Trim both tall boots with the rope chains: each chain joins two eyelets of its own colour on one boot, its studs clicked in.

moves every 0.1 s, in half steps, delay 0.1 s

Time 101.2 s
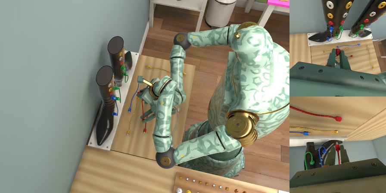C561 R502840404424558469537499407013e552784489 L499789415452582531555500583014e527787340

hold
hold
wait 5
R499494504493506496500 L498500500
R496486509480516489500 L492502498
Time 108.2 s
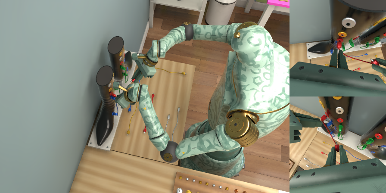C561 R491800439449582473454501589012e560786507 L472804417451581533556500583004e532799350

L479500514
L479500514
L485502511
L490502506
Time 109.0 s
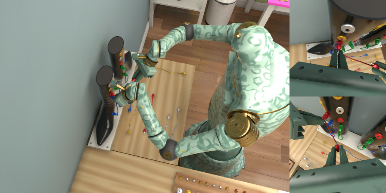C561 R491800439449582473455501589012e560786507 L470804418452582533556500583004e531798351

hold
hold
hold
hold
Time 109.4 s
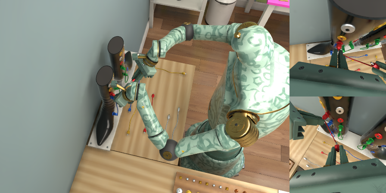C561 R491800439449582473455501589012e560786507 L470804418452581533556500583004e531799351

hold
hold
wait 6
L497500503500500500530
hold
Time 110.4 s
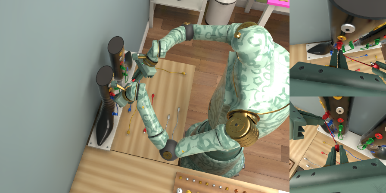C561 R492800439449582473454501589012e560786507 L470804418452581533556500583004e531799351

hold
hold
hold
hold
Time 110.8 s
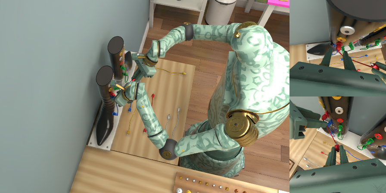C561 R491800440449582473455501589012e560786507 L470804419452581533556500583034e531798352

hold
L507496495
L517492487
R493498505500506500500 L537496481500504500500e513516480
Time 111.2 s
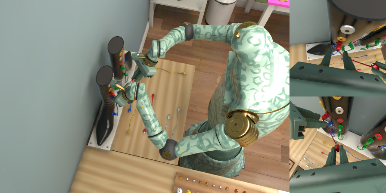C561 R491800440449582473454501589012e560786507 L470803419452581533556500583034e531799351

R477496509500516502500 L559502482500510500500
R459494518500528502500 L576518490500520500500
R445494525499538504500 L587538503500532500500
R450494524499534504500 L594554512500540498500
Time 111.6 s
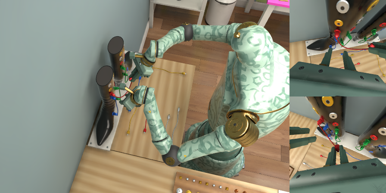C561 R486800442446581479465501594012e558785505 L482804415454581537562500578034e535803345

R466494517500524502500 L597560517498544498500e549546472
R482496508502514502500 L600564522498546498500e554546479
R495498503 L598564521500546498500e554542479
L596562521500544500500e553536481
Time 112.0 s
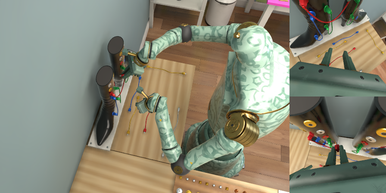C561 R478799445442580490484501599012e555783501 L503817419469581549584500555034e546813338

L598564521498546500500e554534485
L596562521498546498500e552528489
L598564521500546498500e549526490
L598562521500544500500e546524494
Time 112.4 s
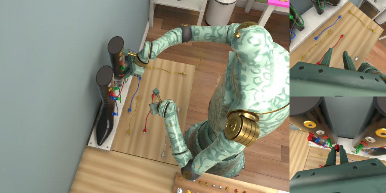C561 R478799446441580490484501599012e555783501 L524831423487582556597499523034e558820335

L596562521498544500500e543522499
L590564520498542500500e542520503
L580566518500538500500e540518505
L559562511500528500500e534514503
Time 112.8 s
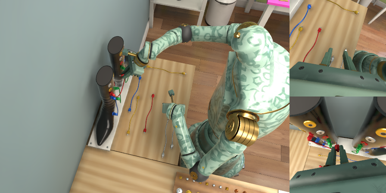C561 R478799446441580490484501599012e555783501 L544845428506582557600500490034e568825335

L538552506500518498500e526510502
L518532504
L506514501500502500500
hold
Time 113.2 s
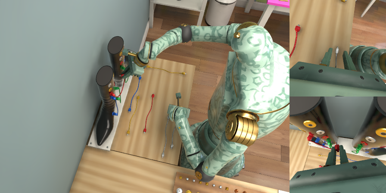C561 R478799446441580490484501599012e555783501 L554856430515582556597499475034e574828335

hold
R495504485 L501514504500496500500
R490508469 L503528507500492500500
R485510458 L505534507500490500500
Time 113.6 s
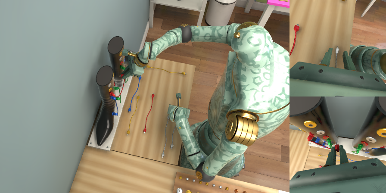C561 R477800444441580490484501599012e555783500 L554858430514582556597499476034e575828335

R480510453 L504532509500490500500
R479508467500500502500 L503520507
R479502485
R479500495 L500500500
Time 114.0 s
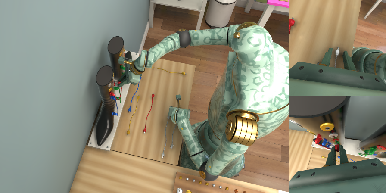C561 R473802436441580490484501599012e552782491 L554864432511582557598499482034e579830337

R480498498
R482500498
R486500499
hold
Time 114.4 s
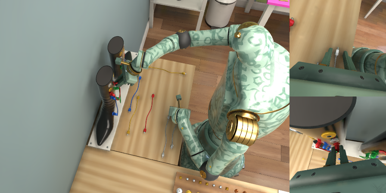C561 R470802435441580490484501599012e551781489 L555864432511582557598499482034e579830337

hold
R496500499
R502498498
R504498499
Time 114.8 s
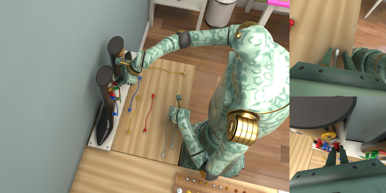C561 R470802435441580490484501599012e551781489 L554864432511582557598499482034e579830337

hold
hold
hold
hold
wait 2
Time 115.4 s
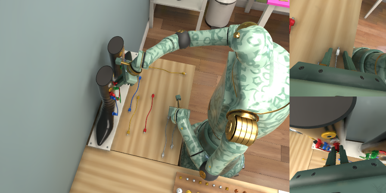C561 R470802435441580490484501599012e551781489 L554864432511582557598499482034e579830337

R492500498 L502500500500500500466
R484500499
R482500500 L500500500
R484500500
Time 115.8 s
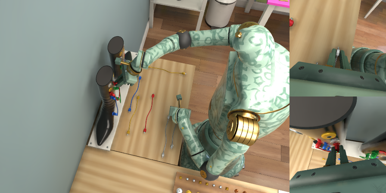C561 R470802435442580490484501599012e551781488 L555864432511582556598499482014e579830337

R492500500
R498500502
R498500500
hold
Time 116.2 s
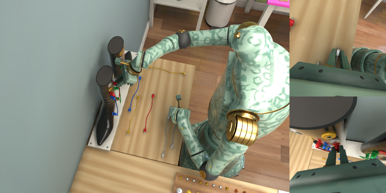C561 R470802435441580490484501599012e551781489 L554864432511582557598499482014e579830337

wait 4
L498500500
hold
hold
hold
R498500500498500502540 L499492494
R498500500498500502540 L497478485
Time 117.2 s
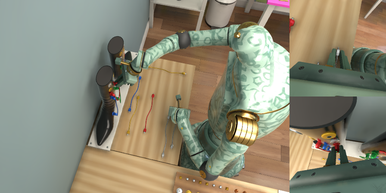C561 R470802435441580490484501599012e551781489 L554864432511582557598499482014e579830337

R498500500500500500540 L493458468500504500500
R502498500502500500515 L490438451500508500500e472478459
R514494501 L487426436500514500500
R528492504500498500500 L486420425500518500500
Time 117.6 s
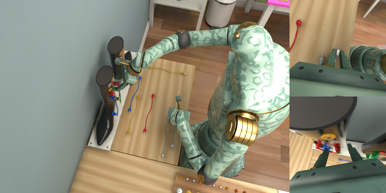C561 R470802435441580490484501599060e551781489 L553856425512582556598499480014e576827330

R542494505506490501500 L485418419500520500500
R552498505515480505500 L485418419500520498500e454434429
R551510499526462510500 L484420415500520498500e464428429
R542524495538444512500 L485424411500522498500e475420427
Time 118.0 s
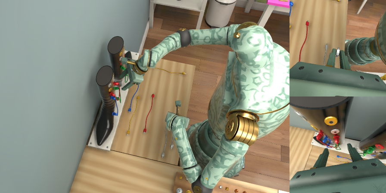C561 R478801436440579489476495597060e554784495 L549838408519582554594500466014e565814315

R535532491546436514500 L484432406498522498500e488414426
R533534491548434517500 L480436404500520500500e501412429
R533534491550434517500 L482442412500518500500
R533532491550436517500 L487450428500516498500
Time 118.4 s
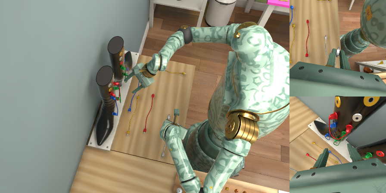C561 R486807435436576486440462570060e557786502 L545823388527582550588500453014e563796298

R533534489551434519500 L490456451500512498500
R531534488551436519500 L495462476
R531532490551438521500 L500466492
R531530488551440521500e506488520 L500466498
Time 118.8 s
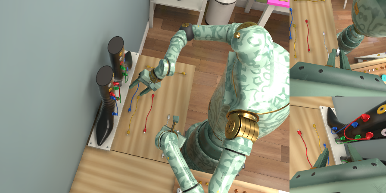C561 R493815432433572483426434515060e560787507 L543814377532582548584499445014e564784291

R533532489553440522500e502484517 L497456497500498500500
R534532487555440522500 L492444498500494500500
R531532488554442524500 L487432503500486500500
R531532488552442524500 L479424512500478500500
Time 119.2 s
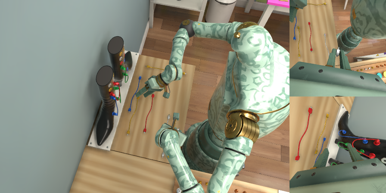C561 R500822430429567479445429456060e561784511 L542804376531582548585499447014e561779290

R531530488550446523500 L470432524500466500500
R529526488544454522500 L461450537500456500500
R521518490532468515500 L453472547502446500500
R510510494519482508500 L445490556502436500500e462520533
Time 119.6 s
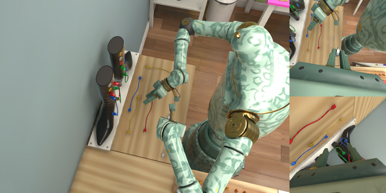C561 R507830427426563474487449415060e560782511 L534789382515582554597499475014e553775294

R509512488519484508500 L434498566502424500500e451522545
R511518478526476512500 L426500574500418502500e435514562
R514530462540462521500 L428498574500418502500e426506576
R515540450551450528500 L434498567502422502500e429496583
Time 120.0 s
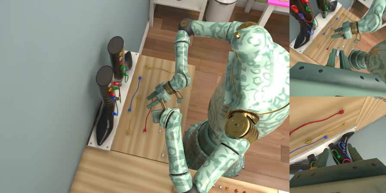C561 R509833424426562473502462408060e558781509 L521789395488583555597499523014e544777303

R501536449546456524500 L442498559502430502500e437488580
R481522457533470517500 L450498550502442502500
R470510461517486508500 L460500542500452502500
R469500463504496501500 L468500534500462502500
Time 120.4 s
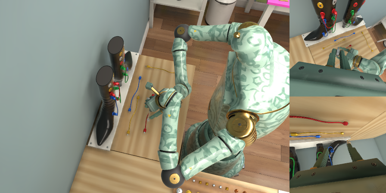C561 R508840414424557470535497406060e553779497 L508789408461582542573499569014e530775320

R486496460 L476500524500474502500
R505494460500500500500 L487500513500484500500
R508496471 L497500505502492500500
R505498485
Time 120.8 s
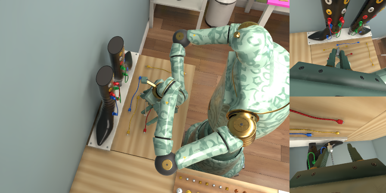C561 R505840405424558469537499407060e551779488 L503789414453582532556500583014e525771330

L500500500500500500500
hold
hold
R502498500 L502498500
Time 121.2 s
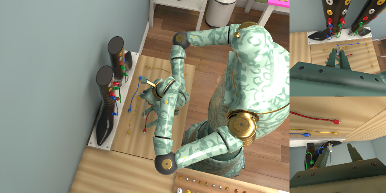C561 R506840403424558469537499407060e550780486 L502789414452582532555500583014e525771330

hold
hold
hold
hold
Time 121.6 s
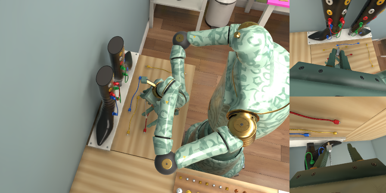C561 R506840403424558469537499407060e550780486 L502789414452582532555500583014e525771330

R500500500500500500460
R500500500500500500460
R502498500500500500460
R502498500500500500480
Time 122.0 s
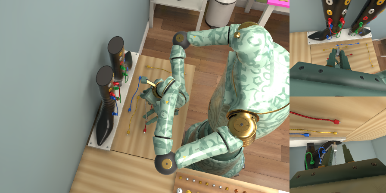C561 R506840403424558469537499407020e550780486 L502789414452582532555500583014e525771330

hold
hold
hold
hold
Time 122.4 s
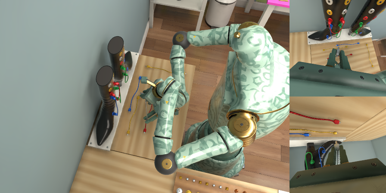C561 R506840403424558469537499407012e550780487 L502789414453582532555500583014e525771330

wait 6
R498492508491506496500 L498498502500496500500
R498482520480514489500 L495500505500494500500
R494466538463524480500e507490551 L490500510500488500500
R490452553449536470500 L485500513500482500500
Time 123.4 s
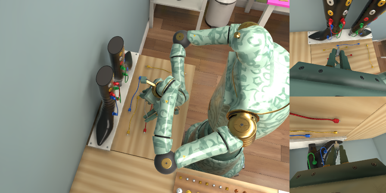C561 R505838405425558469532491406012e551780490 L502789414452582531553500585014e524771331

R488442563442546465500 L482500517500480502500
R487438569439550462500 L480500518500478502500
R487438569439552460500 L480500516500478502500
R487438569440554458500 L480500516502478502500
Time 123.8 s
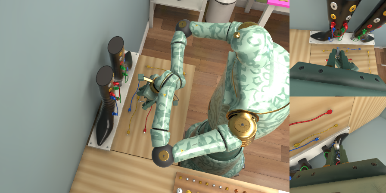C561 R503826418430564467493448415012e556778506 L497790418447582523540500592014e522768337

R489438567442556459500 L478500516502478500500
R489438567443558459500 L478500516500476500500
R489436569446560457500 L478500518500476502500e493490540
R489438569448560458500 L480500518502478502500
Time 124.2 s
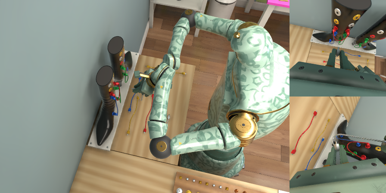C561 R500812434437569465444428459012e563774520 L492790421444582513523500597014e520765345

R489438567450560458500 L480500516502478502500
R489438567452562459500 L478500516500478502500
R490436565454564457500e518450529 L478500516500478500500
R490436565454566457500 L480500516500478500500
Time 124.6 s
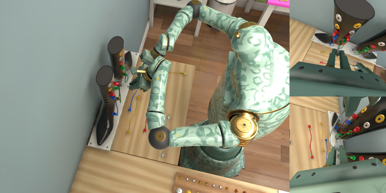C561 R498798449444575464417447517012e568766528 L487790425441581503506500600014e519762353

R490438563458566458500 L480500516500478502500
R493442560461562461500 L480500516502478502500
R494454546470548469500 L485500511500484502500
R495468532482534480500 L490498508500490502500
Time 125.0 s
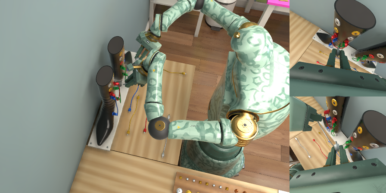C561 R496785463452580464428487568012e572756533 L482791429441581493488500599014e518759362

R499482516492518490500
R501494504497506497500
L500500500500500500500
L500500500
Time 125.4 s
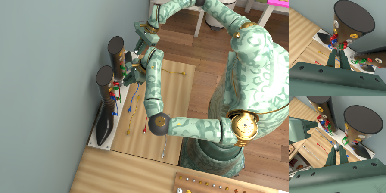C561 R495780467454581464440501580012e573753534 L481791430441580490484500599014e519758364

hold
hold
hold
hold
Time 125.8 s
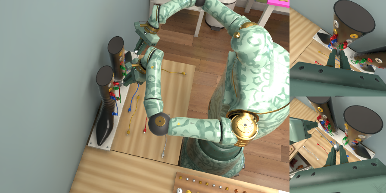C561 R495780467454581464440501580012e573753534 L481791430441580490484500599014e519758364

L502498498
hold
hold
L502498500
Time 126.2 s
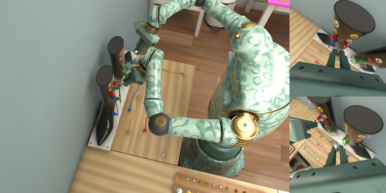C561 R495780467454581464440501580012e573753534 L481791430441580490484500599014e519758364

hold
hold
hold
hold
